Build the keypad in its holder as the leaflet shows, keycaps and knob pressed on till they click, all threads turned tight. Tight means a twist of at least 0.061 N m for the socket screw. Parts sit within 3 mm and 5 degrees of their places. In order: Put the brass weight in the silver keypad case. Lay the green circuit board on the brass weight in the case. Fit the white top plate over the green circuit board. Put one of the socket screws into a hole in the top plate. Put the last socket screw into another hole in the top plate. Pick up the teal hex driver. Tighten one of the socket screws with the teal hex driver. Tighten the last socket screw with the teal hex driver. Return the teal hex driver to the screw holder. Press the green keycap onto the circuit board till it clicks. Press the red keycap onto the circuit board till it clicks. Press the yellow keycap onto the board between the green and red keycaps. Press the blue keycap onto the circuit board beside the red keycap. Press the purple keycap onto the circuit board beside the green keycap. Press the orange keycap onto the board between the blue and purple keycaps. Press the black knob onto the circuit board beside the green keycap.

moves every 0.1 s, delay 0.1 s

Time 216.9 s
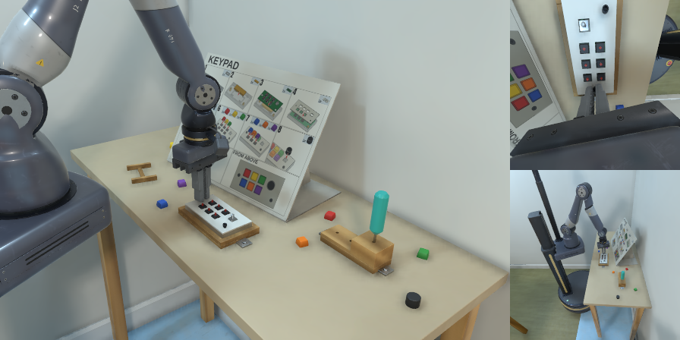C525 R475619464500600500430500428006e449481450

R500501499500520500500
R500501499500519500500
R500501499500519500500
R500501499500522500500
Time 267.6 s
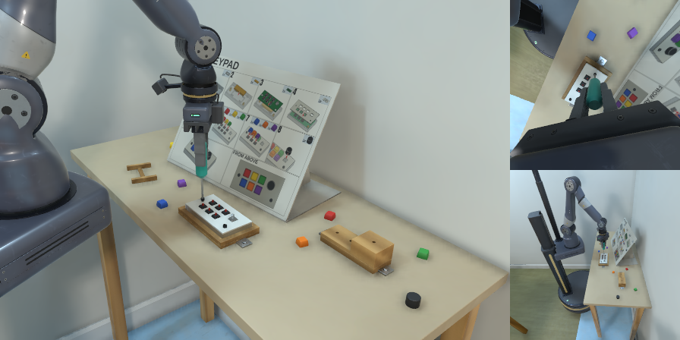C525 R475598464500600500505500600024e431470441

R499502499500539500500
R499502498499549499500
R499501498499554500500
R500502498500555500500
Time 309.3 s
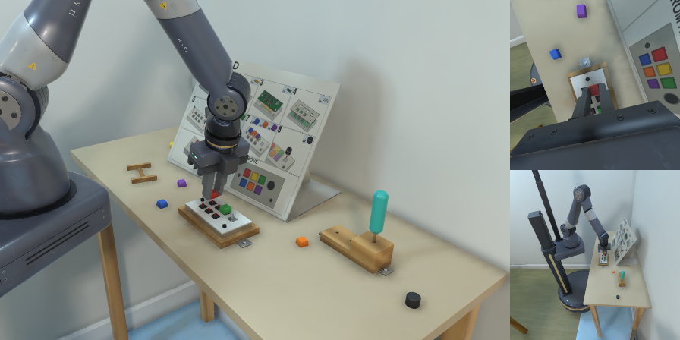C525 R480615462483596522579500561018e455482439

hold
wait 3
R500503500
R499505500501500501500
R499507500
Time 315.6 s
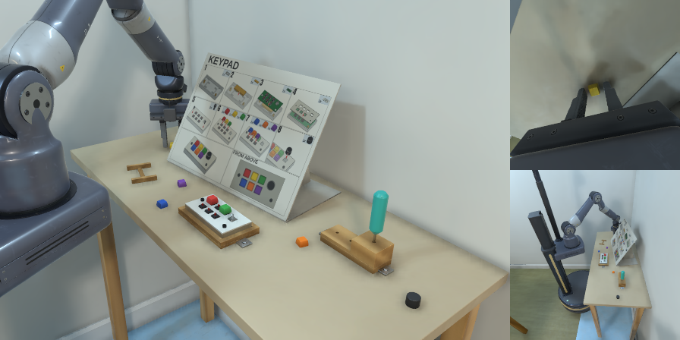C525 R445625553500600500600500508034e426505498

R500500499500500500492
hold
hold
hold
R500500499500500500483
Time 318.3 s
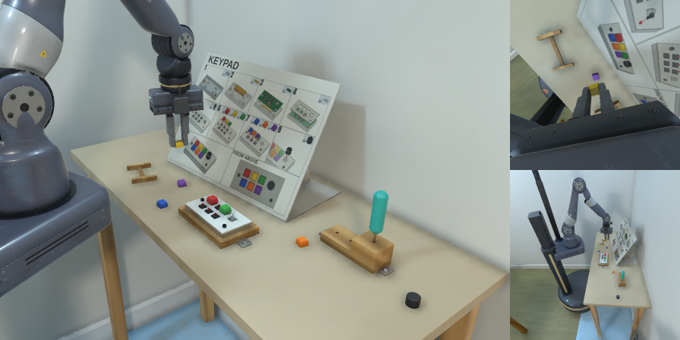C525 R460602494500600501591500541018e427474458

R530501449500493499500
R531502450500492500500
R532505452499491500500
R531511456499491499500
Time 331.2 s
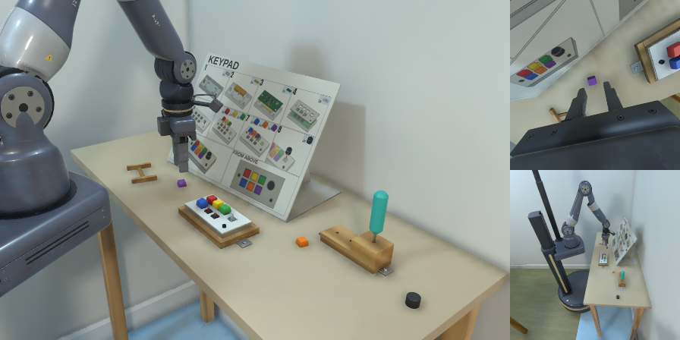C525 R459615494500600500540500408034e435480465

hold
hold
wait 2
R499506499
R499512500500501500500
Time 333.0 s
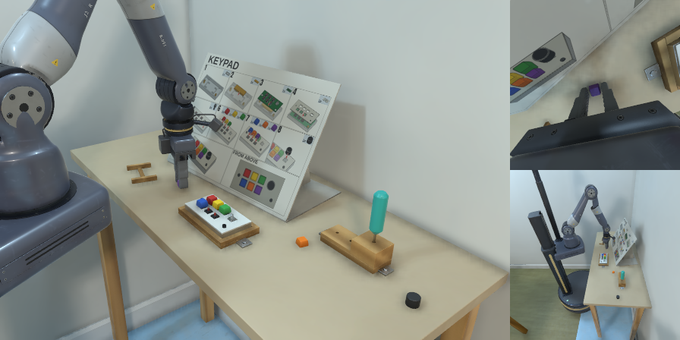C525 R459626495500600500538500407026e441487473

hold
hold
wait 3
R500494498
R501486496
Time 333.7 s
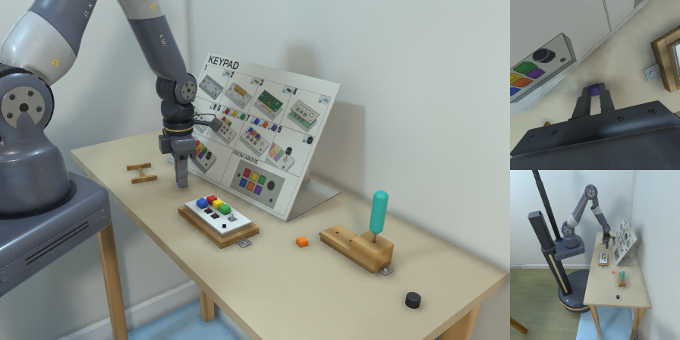C525 R459626495500600500538500407018e441487473

R504477489500498500500
R509471480500496500500
R515473469500495500500
R520479460500494500500
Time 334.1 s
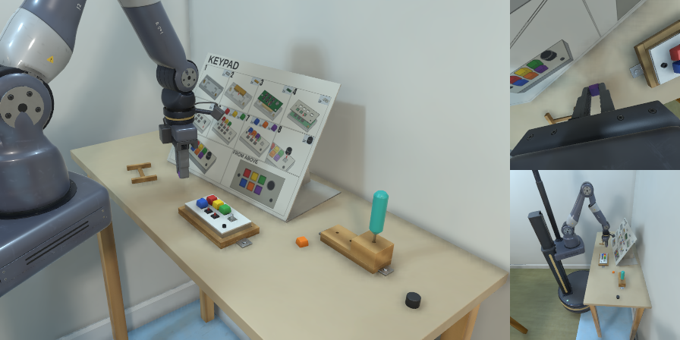C525 R461616490500600500540500409018e437481464

R523485455500493500500
R523488453499492500500
R524489453499492500500
R523491453499492500500
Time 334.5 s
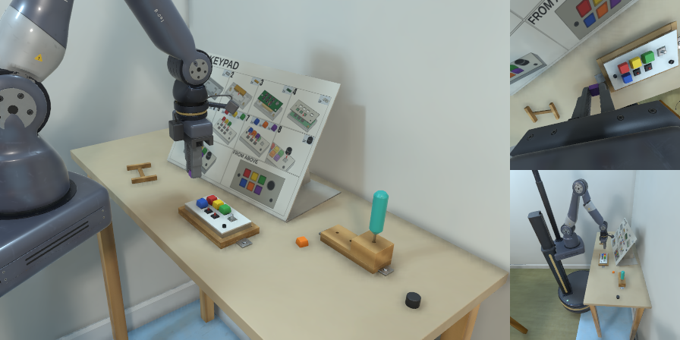C525 R471609472500600501550500413018e438475450

R522497456500492499500
R520505461500493499500
R514515471499495500500
R509522482499497500500
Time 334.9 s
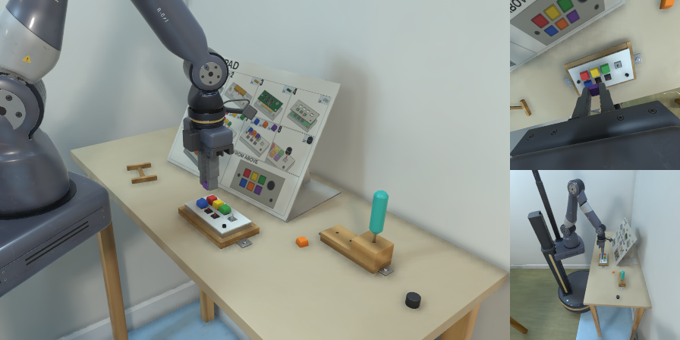C525 R480607453500600501559500419018e442474439

R504520491
R501514496
R499507499
hold
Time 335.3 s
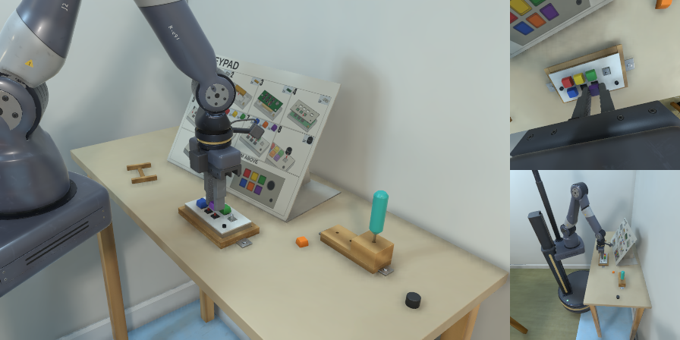C525 R483615449500600500561500421018e450479439

hold
hold
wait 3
R500503499
R500506499
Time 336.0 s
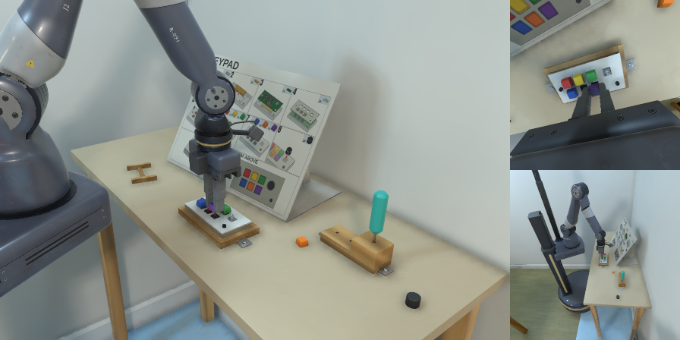C525 R483615449500600500561500421018e450479439

R499507499
R499507499
R499508499
R500508499
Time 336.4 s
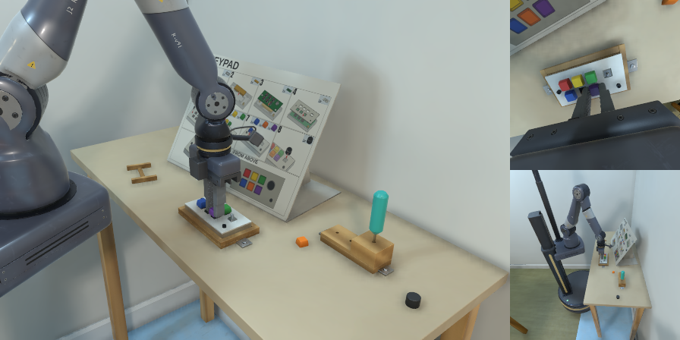C525 R483618449500600500561500421018e453481440

R499508499
R499510499
hold
hold
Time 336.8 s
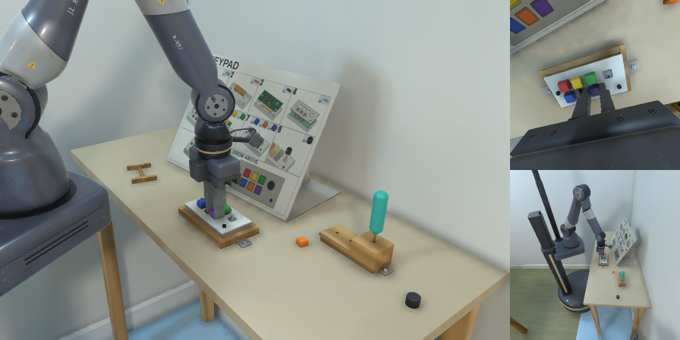C525 R483619449501600500561499421018e454481440

hold
R499505499
R499501499500500500510
R499501499500500500504
R499500499
R500494498
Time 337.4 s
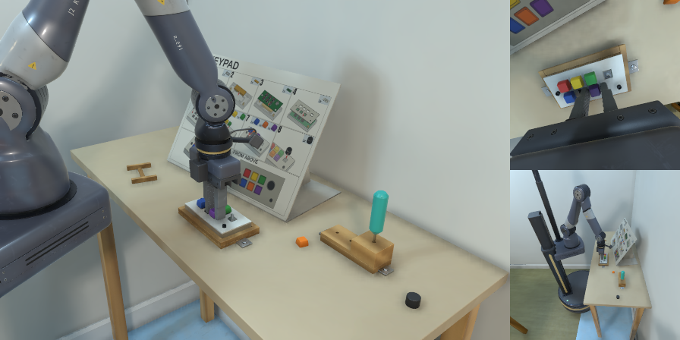C525 R483619449500600500561499421022e454482440

R503487498500501500500
R512480495500502500500
R522476492500504500512
R534481488500506500500
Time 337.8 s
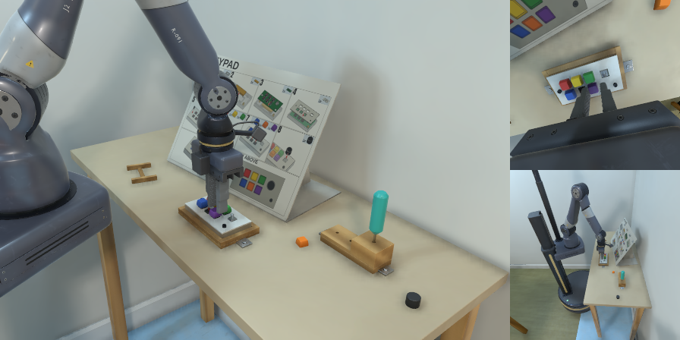C525 R485614448500600499560499420022e450479438

R543489485500507500500
R549495483500508500500
R550499483501509500500
R549504483501509500500
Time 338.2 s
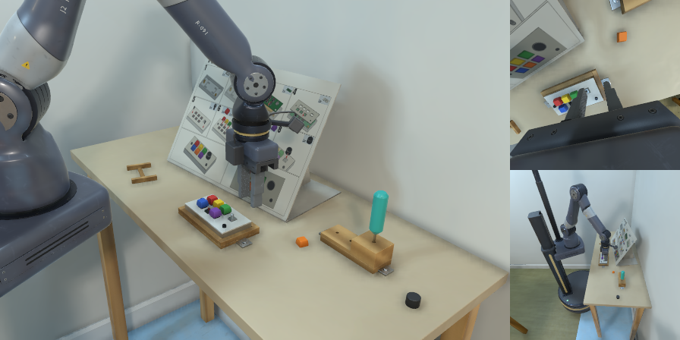C525 R503607442500600500552500414034e454481434

R544508484500508500500
R534515488499506499500
R523521492500504499500
R512519495
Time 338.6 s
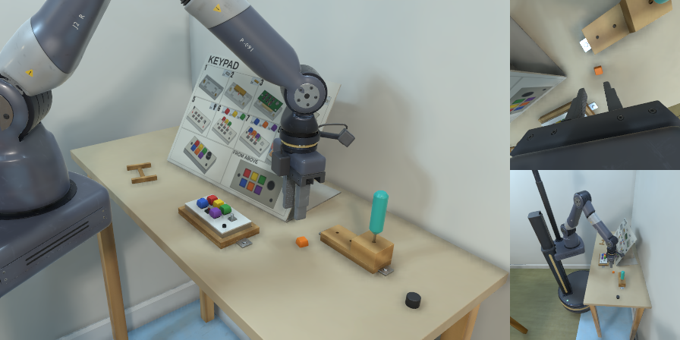C525 R522611436499600500541500409034e465490431

R504514497
R500507499
hold
hold
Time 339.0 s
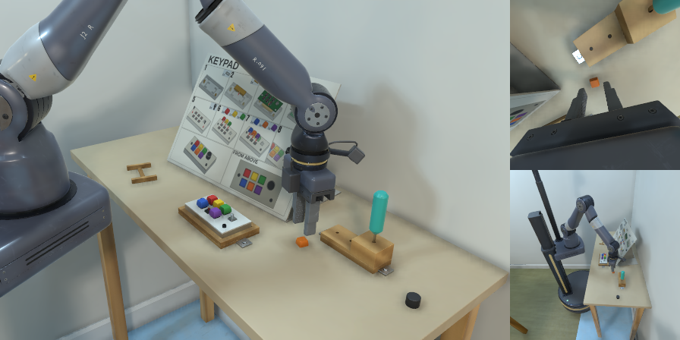C525 R525617434500600500539500408034e470495430

hold
hold
R499506500
R498511500
R498517500
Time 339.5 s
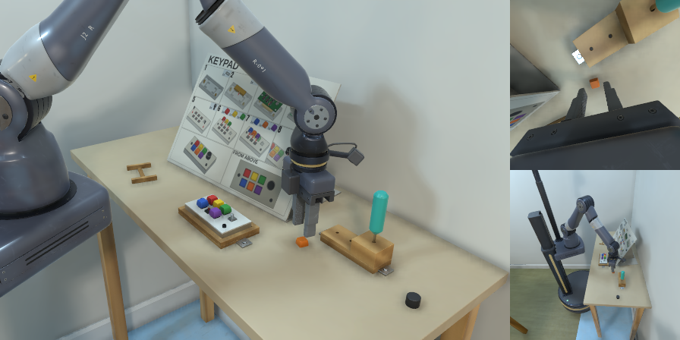C525 R525619434500600500539500408034e470495430

R499518500
R500515500
R499508499
R499504499
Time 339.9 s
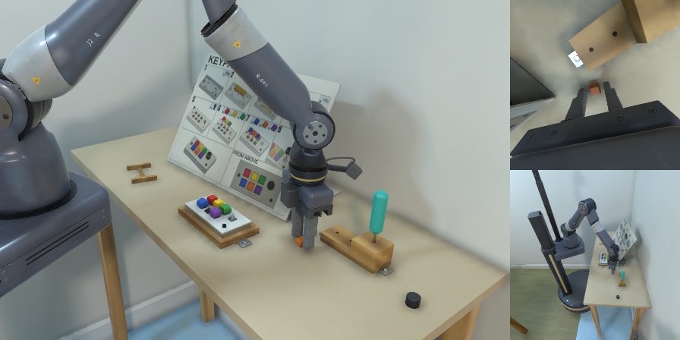C525 R525625435500600500539500408034e474499431

hold
hold
R499500499500500500492
hold
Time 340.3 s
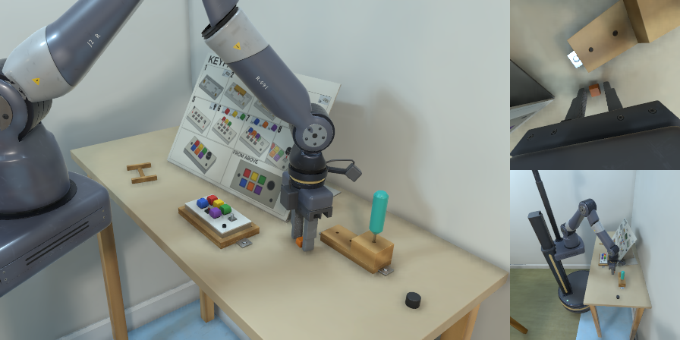C525 R525626435500600500539500408034e474500431

hold
R499500500
R499500500500500500483
hold
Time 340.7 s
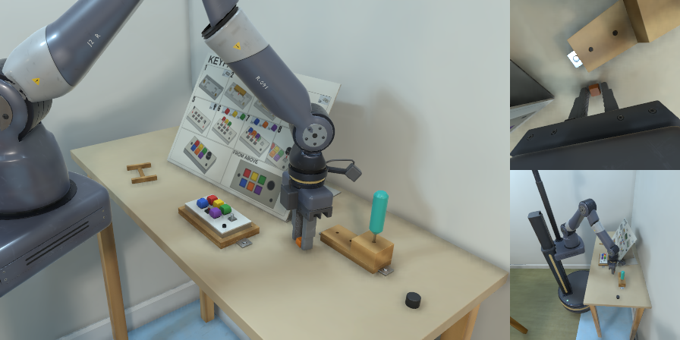C525 R525626435500600500539500408022e474500431

hold
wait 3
R498494500
R496486500500503499500
R489477503501509498500
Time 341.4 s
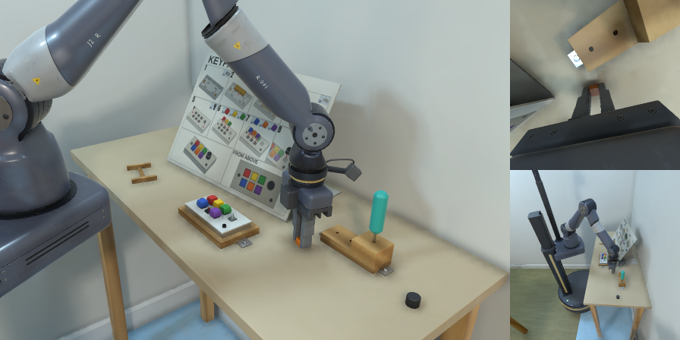C525 R525625435500600500539500408018e474499431

R481471507503515497500
R470472512505524496500
R460479515507532496500
R455484517508536496500
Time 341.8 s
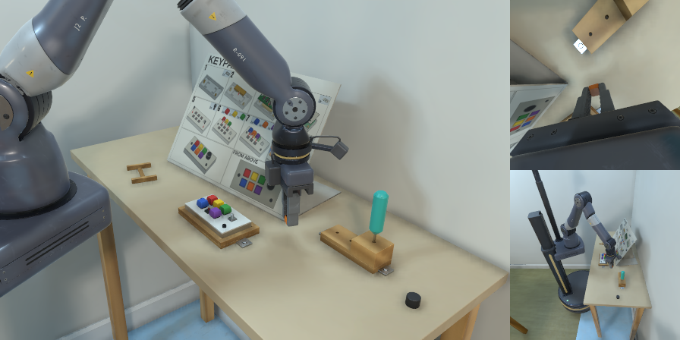C525 R517614438505600504517503402018e463488431

R453487518510537496500
R452489518511538496500
R453491517512537497500
R458497516512533499500
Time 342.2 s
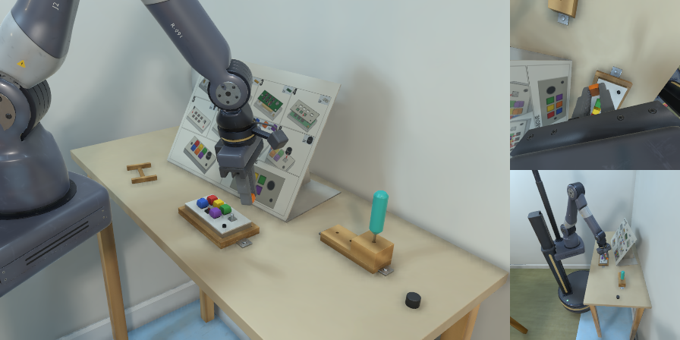C525 R497607446516598512463518409018e447476432

R464503514511528500500
R475508509508519500500
R486510503505510500500
R492512501503506500500
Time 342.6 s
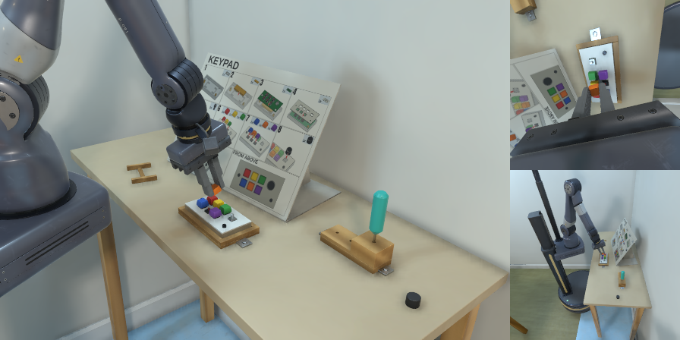C525 R482608452524595519431531435018e439473434

R493513501502505500500
R494513501501504500500
R496512500501502500500
R498510499
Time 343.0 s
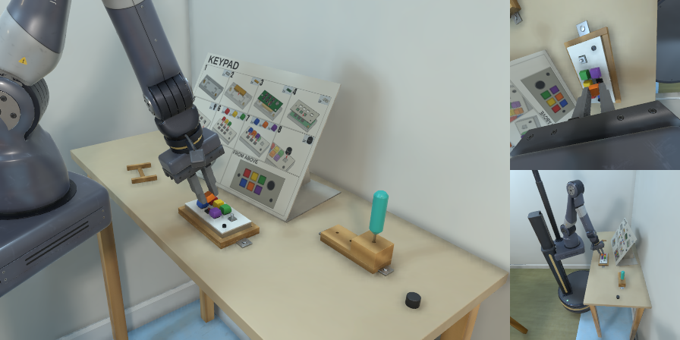C525 R479612453526595520426532441018e444475436

R499506498
hold
hold
R500501500
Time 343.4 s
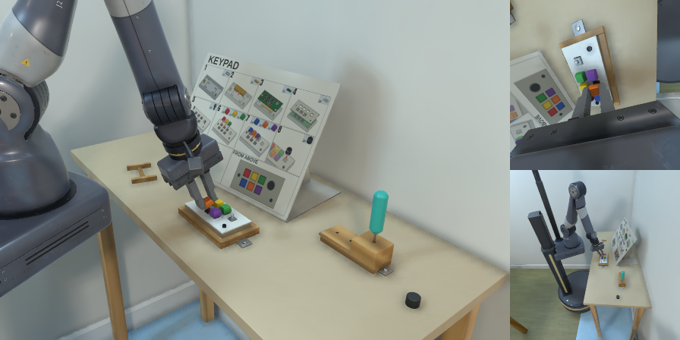C525 R479615453526595520426533442018e447477437

hold
hold
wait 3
R499502498
hold
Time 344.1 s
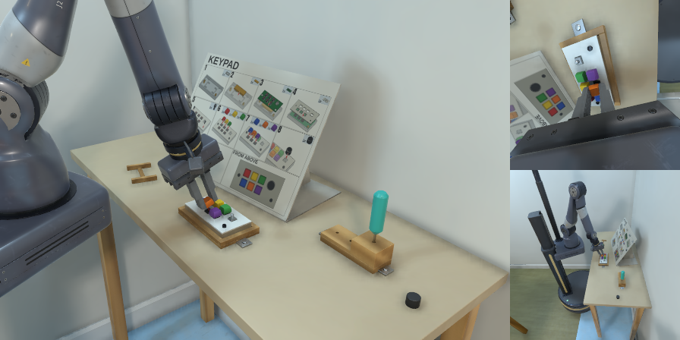C525 R479615453526594520426533442018e447477437

hold
hold
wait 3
R499503500
R500505500
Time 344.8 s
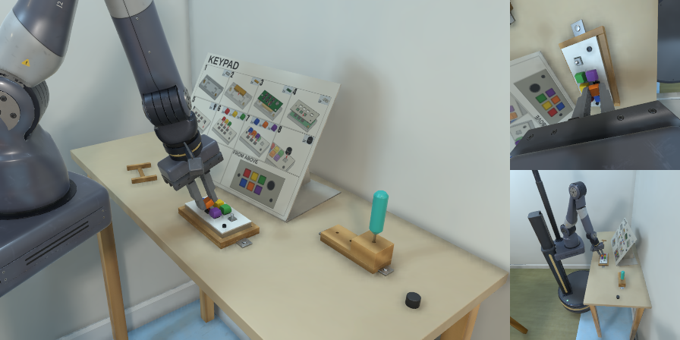C525 R479615453526594520426533442018e448477437

R500506500
R499506499
R499505499
R499504499
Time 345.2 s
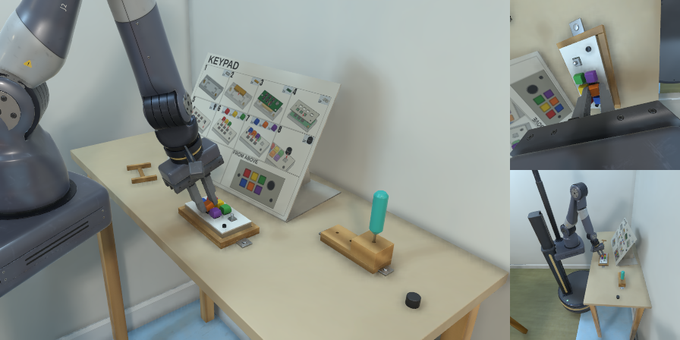C525 R479617453526594520425533442018e450479438

hold
hold
R499503499500500500500
hold
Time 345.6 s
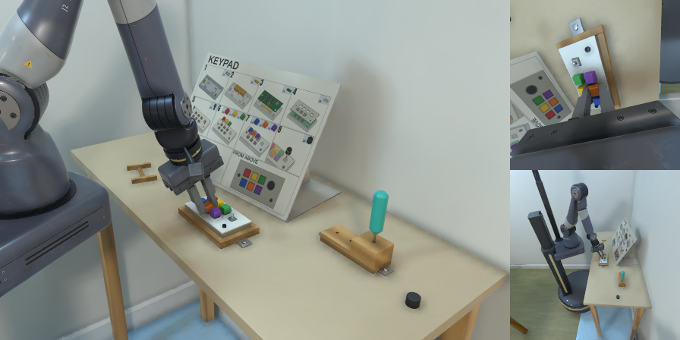C525 R479618453526594521426533442018e451479438

hold
R499501499500500500500
hold
hold
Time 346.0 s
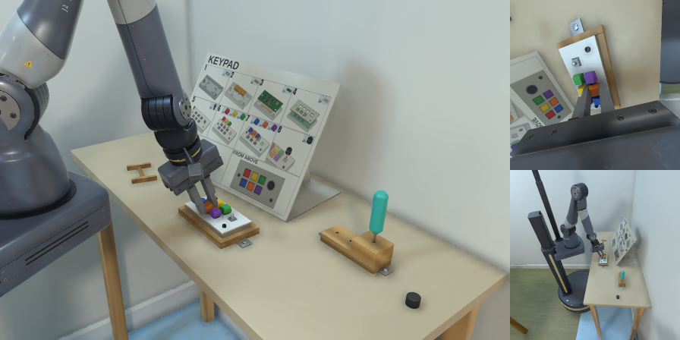C525 R479618453527594521426534442018e451479438

hold
R500501499500500500510
R500501499500500500507
hold
hold
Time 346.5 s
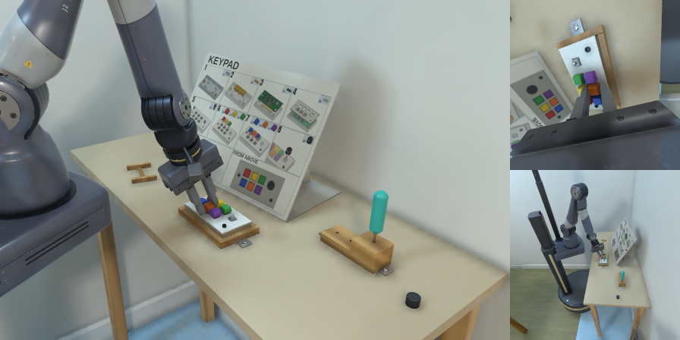C525 R479618453527594521426534442026e451479438

R499501499
R498501499499500502500
R499501499
R500501499499500501500
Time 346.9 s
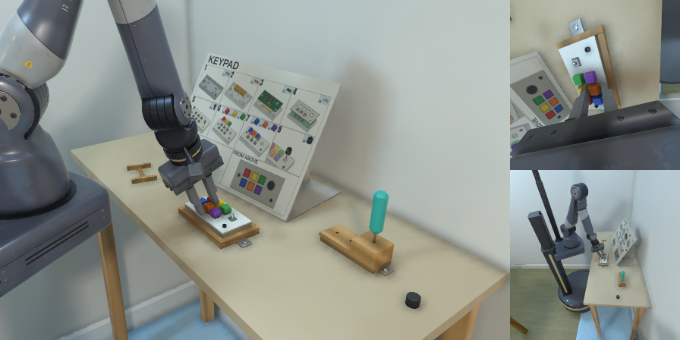C525 R479618453526595520425533442025e451479438

hold
hold
R500497501500500501482
R501494502
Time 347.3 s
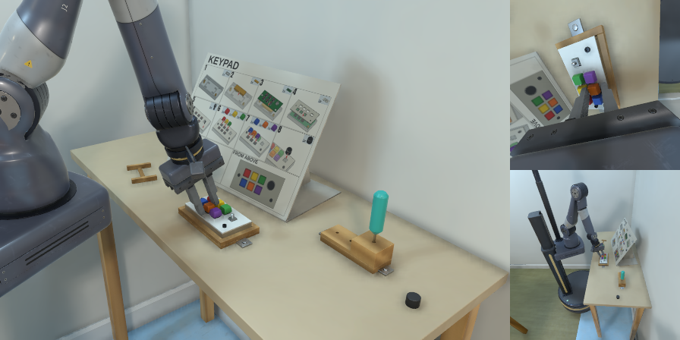C525 R479618453525595519425531442025e450479438

R502493502499500501500
R503494501499500501500
R505498502499500501500
R501503500
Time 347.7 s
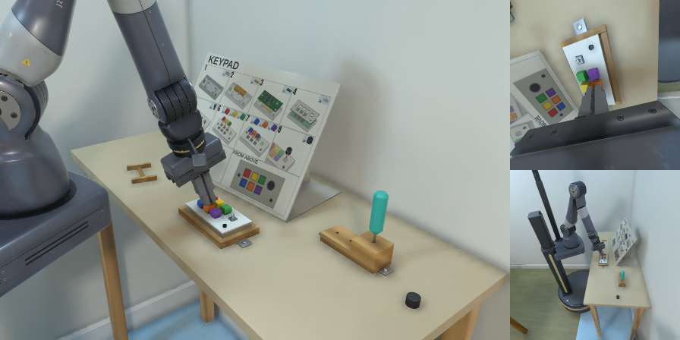C525 R480614454523596518425530441004e446477438

R500504499500502500500
R500504499501503500500
R499505499501503500500
R500506499501502500500
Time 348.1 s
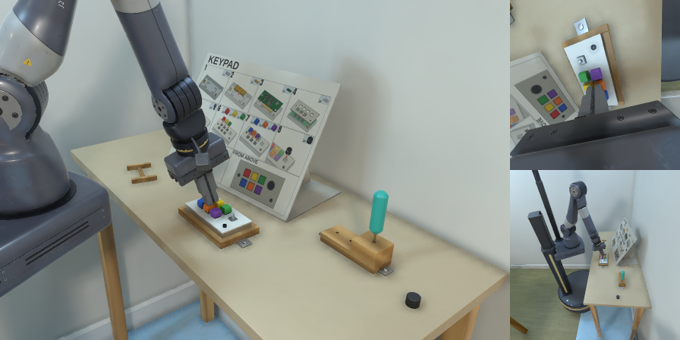C525 R481615455523596517423529443004e447477438

R500507500
R501508501500501500500
R502508501
hold
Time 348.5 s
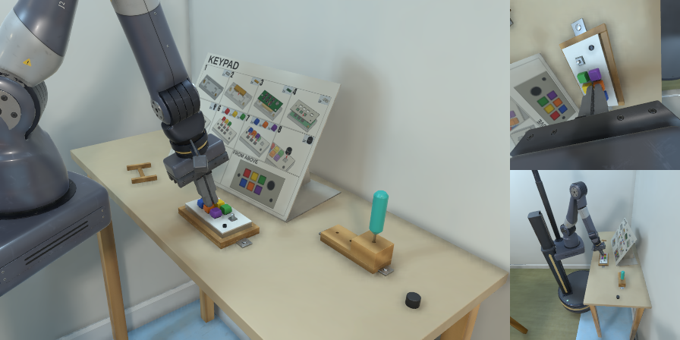C525 R480616455523596517422529445003e448478439

hold
hold
R502509501
R502511501
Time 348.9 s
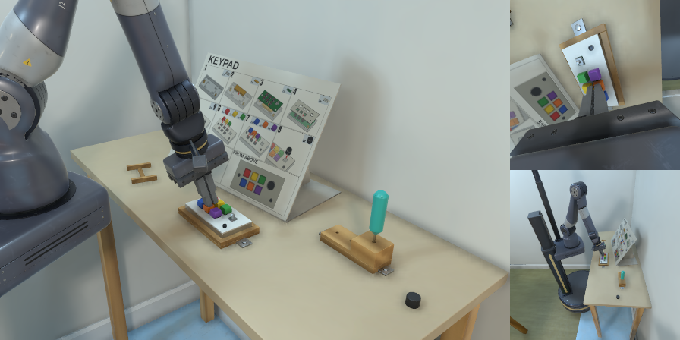C525 R481616455524596517422529445002e448478439

hold
hold
hold
R502502501
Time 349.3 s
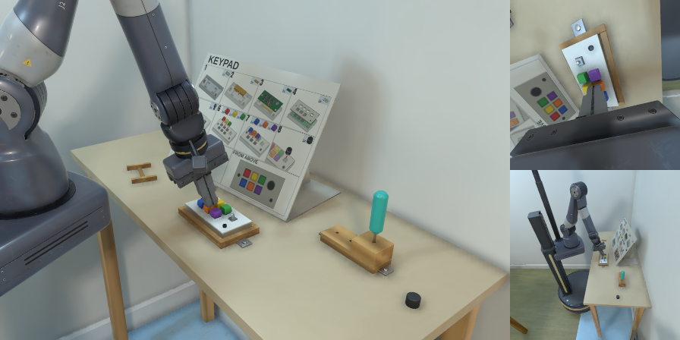C525 R480616455524596517422529445002e448478439

R501495501501499502500
R501491500501500503500
R502490497499501503500
R504490494496501506500
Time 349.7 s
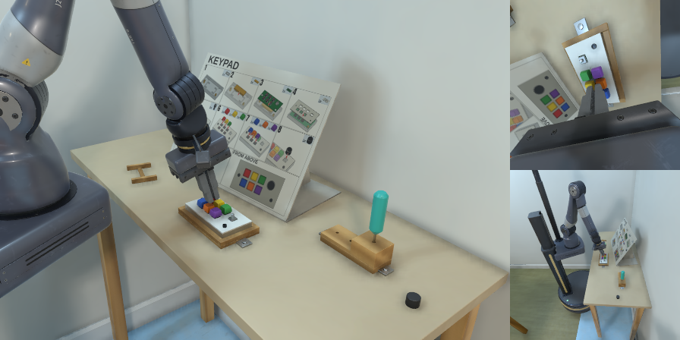C525 R481613455521596517421527445004e446476438

R505490491494502509534
R506491488492502510500
R507491488492502511500
R506492490493502510500
